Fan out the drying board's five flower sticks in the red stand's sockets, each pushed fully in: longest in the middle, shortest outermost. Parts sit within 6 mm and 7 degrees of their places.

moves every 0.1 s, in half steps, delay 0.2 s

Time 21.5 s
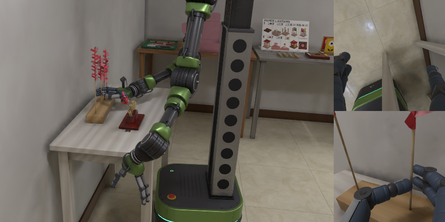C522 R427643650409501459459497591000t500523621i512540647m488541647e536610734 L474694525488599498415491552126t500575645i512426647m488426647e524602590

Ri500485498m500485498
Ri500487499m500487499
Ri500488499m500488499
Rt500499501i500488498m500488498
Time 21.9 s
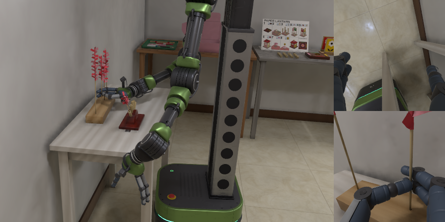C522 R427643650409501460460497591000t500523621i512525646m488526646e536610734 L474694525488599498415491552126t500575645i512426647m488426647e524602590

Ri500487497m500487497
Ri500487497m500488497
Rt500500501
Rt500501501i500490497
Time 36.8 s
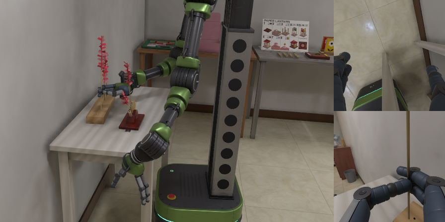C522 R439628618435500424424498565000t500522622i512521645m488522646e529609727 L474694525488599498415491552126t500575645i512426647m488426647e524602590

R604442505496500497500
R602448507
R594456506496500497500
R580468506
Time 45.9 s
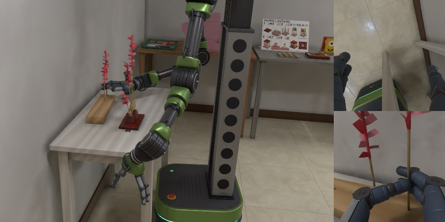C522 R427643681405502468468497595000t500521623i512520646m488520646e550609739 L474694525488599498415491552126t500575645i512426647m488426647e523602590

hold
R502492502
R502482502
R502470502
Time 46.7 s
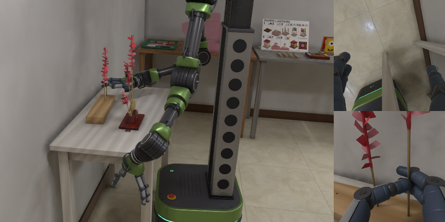C522 R427637681405502468468497595000t500522623i512520646m488521646e552608739 L474694525488599498415491552126t500575645i512426647m488426647e523602589

hold
hold
hold
hold
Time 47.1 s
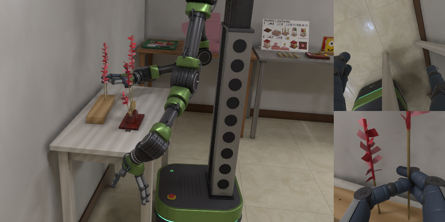C522 R427634681405502468468497595000t500522623i512520646m488521646e553608740 L474694525488599498415491552126t500575645i512426647m488426647e523602589

R518490503
R536480503498504498500
R559468499497506495500
R574458489497510493500
R579450469495510491500
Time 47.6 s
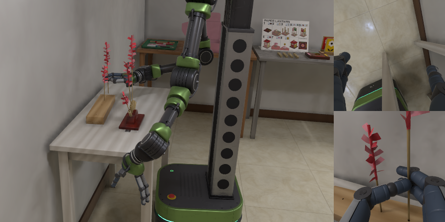C522 R431631681405503469469498595000t500522623i512520646m488521646e558607742 L474694525488599498415491552126t500575645i512426647m488426647e523602590

R579446447495510491500
R573444428493508493500
R571448418491508495500
R565454415488506498500
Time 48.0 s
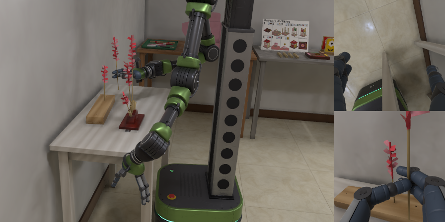C522 R444623673403507475475501597000t500522623i512520646m488521646e563604753 L474694525488599498415491552126t500575645i512426647m488426647e523602589

R560462420486504500500
R553472427483502504500
R548480436481500505500
R546486438478496511500
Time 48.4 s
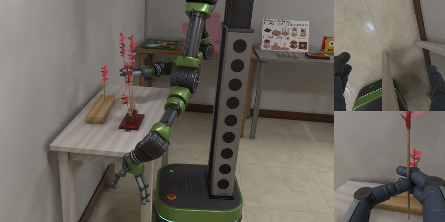C522 R455616659403507478478509597000t500522623i512520646m488521646e555605758 L474694525488599498415491552126t500575645i512426647m488426647e523602589

R550490433472492514500
R553494427469490518500
R553498429467488517500
R546500438469488516500
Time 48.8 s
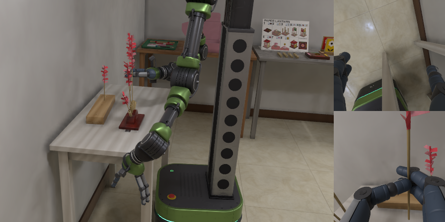C522 R462614647403496475475521594000t500522623i512520646m488521646e547607756 L474694525488599498415491552126t500575645i512426647m488426647e523602590

R535502453476488515500
R523502469482492510500
R512502486
R507498495
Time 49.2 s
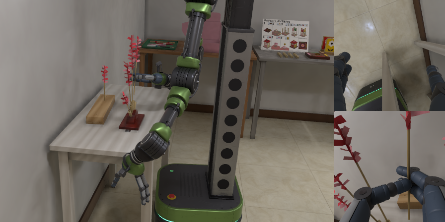C522 R469615638406484471467533588000t500522623i512520646m488521646e543608749 L474694525488599498415491552126t500575645i512426647m488426647e523602590

hold
hold
hold
hold
hold
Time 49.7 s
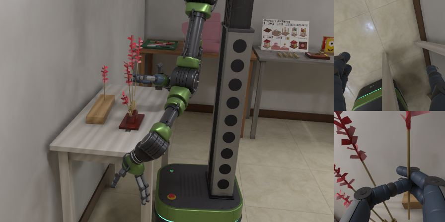C522 R469615637406483470466534588000t500522623i512520646m488521646e543609748 L474694525488599498415491552126t500575645i512426647m488426647e523602590

hold
R499500504
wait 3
R501506496
R501514492
R499518490
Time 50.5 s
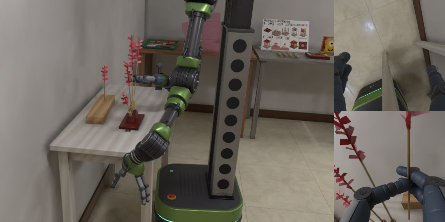C522 R469615638406483470466534588000t500522623i512520646m488521646e543609748 L474694525488599498415491552126t500575645i512426647m488426647e523602590

R501520492
R501518492
R501518494
R501520494
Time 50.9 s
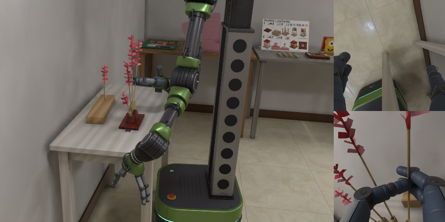C522 R469618636406483470466534588000t500522623i512520646m488521646e542609746 L474694525488599498415491552126t500575645i512426647m488426647e523602590

R499524492
R499530490
R500532488
R500532488
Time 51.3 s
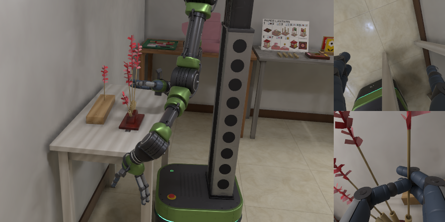C522 R469622634406483470466534588000t500522623i512520646m488521646e541609743 L474694525488599498415491552126t500575645i512426647m488426647e523602590

R501528490
R501522492
R501516494
R500510498
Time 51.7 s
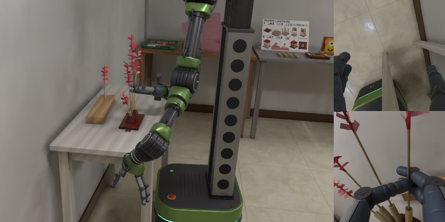C522 R468627632406483470466534588000t500522623i512520646m488521646e539609739 L474694525488599498415491552126t500575645i512426647m488426647e523602590

hold
hold
hold
Rt500500498i500510500m500510500
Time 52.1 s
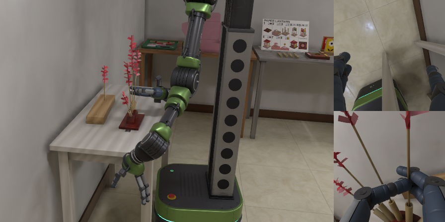C522 R468628631406483470466534588000t500522623i512521646m488521646e539609738 L474694525488599498415491552126t500575645i512426647m488426647e523602590

Rt500501497i500515502m500515502
Rt500501497i500517503m500517503
Ri500517501m500517501
R502498502t500500499i500514499m500513499
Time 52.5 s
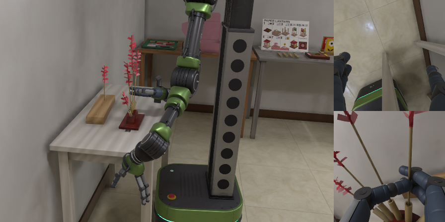C522 R468629631406483470466534588000t500523621i512530648m488530647e539610738 L474694525488599498415491552126t500575645i512426647m488426647e523602590

Rt500500501i500511498m500511498
Rt500500502
Rt500500503
hold
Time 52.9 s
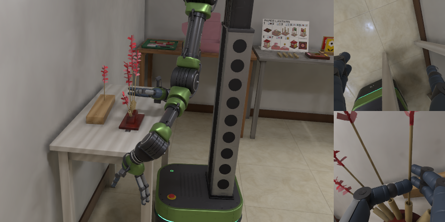C522 R468629631406483470466534588006t500523621i512546648m488546647e539610738 L474694525488599498415491552126t500575645i512426647m488426647e524602590

Rt500499502
Rt500499501
Rt500499500
Rt500499499
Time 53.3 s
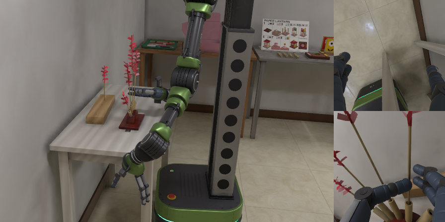C522 R469629631406483470466534588008t500523623i512548647m488548647e539610738 L474694525488599498415491552126t500575645i512426647m488426647e523602590

Rt500499498
hold
Rt500500499
hold
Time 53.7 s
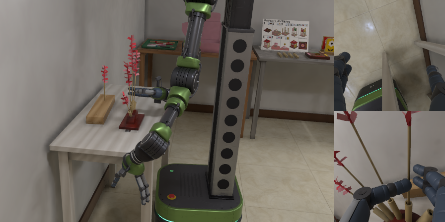C522 R468629631406483470466534588009t500522621i512549647m488548647e539610738 L474694525488599498415491552126t500575645i512426647m488426647e523602590

R515502506t500501501
R533504511m500501500
R545508521
R546512529502502498500
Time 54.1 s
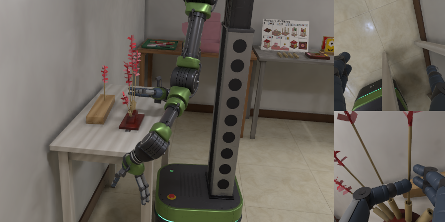C522 R470630632406483470466534588009t500522622i512549647m488549647e539609739 L474694525488599498415491552126t500575645i512426647m488426647e523602590

R526516542507510497500
R496518554511518496500
R461520569515526494500
R433524581520532491500
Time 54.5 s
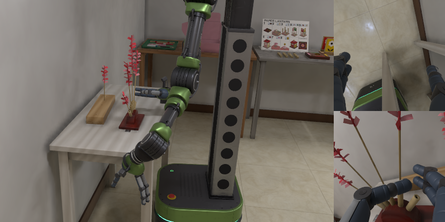C522 R475632638404485474471532590009t500523622i512549647m488549647e540609744 L474694525488599498415491552126t500575645i512426647m488426647e523602590

R415524584522536489500
R403524581524538489500
R394520573524538489500
R389520566524540489500
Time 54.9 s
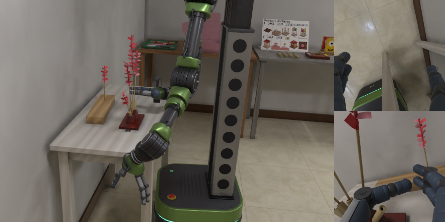C522 R462636652401493492491521597009t500523622i512549647m488549647e543609747 L474694525488599498415491552126t500575645i512426647m488426647e523602590

R389520556522540489500
R394522545522538489500
R411520527518532490500
R431520512513526494500
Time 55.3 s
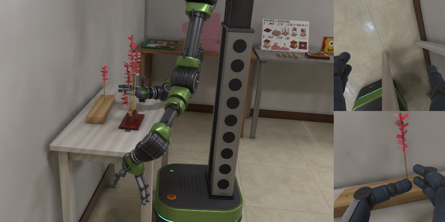C522 R443640662401498514514508599009t500523622i512549647m488549647e541609740 L474694525488599498415491552126t500575645i512426647m488426647e523602590

R457514504509518495500
hold
hold
R500498502
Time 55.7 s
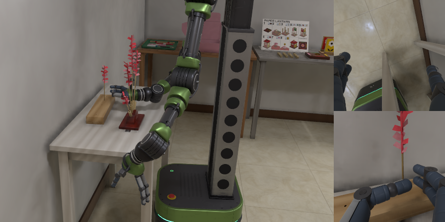C522 R433643664404500526526501596009t500523622i512549647m488549647e536610733 L474694525488599498415491552126t500575645i512426647m488426647e524602590

hold
hold
R486500502502500500500
R469500504506500501500 L502498500
R456500508
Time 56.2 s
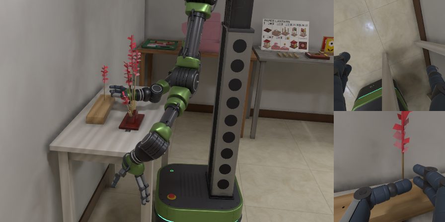C522 R433643664404500527527500596009t500523622i512549647m488549647e536610732 L474694525488599498415491552126t500575645i512426647m488426647e524602590

R456498510504502501500
R458498510
R466500511
R476500509
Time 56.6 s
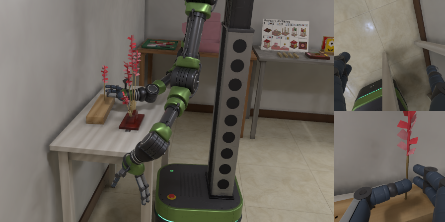C522 R426643665404499527527498596009t500523622i512549647m488549647e533609729 L474694525488599498415491552126t500575645i512426647m488426647e524602590

hold
hold
hold
hold
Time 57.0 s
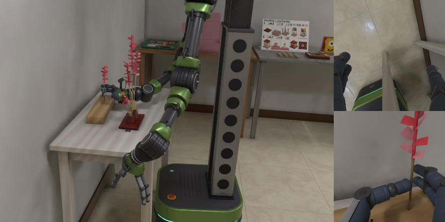C522 R422643666404499527527498596009t500523622i512549647m488549647e532609728 L474694525488599498415491552126t500575645i512426647m488426647e524602590

hold
R502498500
hold
R502498498
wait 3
Ri500491500m500490500
Ri500485500m500485500
Ri500483499m500483499
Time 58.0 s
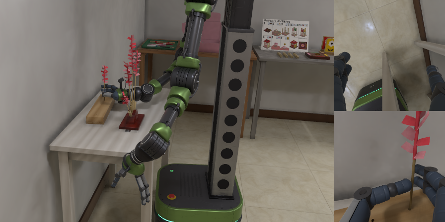C522 R422643666404499527527498596009t500523622i512548647m488549647e532609728 L474694525488599498415491552126t500575645i512426647m488426647e524602590

Ri500484498m500484498
Ri500485498m500486498
Ri500487499m500488499
Ri500488499m500489499
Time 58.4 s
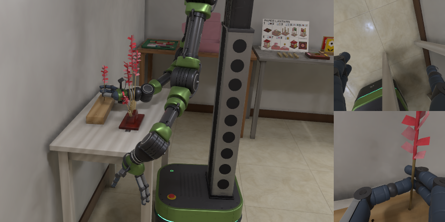C522 R422643666404499527527498596000t500523622i512530646m488530646e532609728 L474694525488599498415491552126t500575645i512426647m488426647e524602590

Ri500488498m500489499
R502498502i500487497m500489498
Rm500489498
Rt500503498m500491498
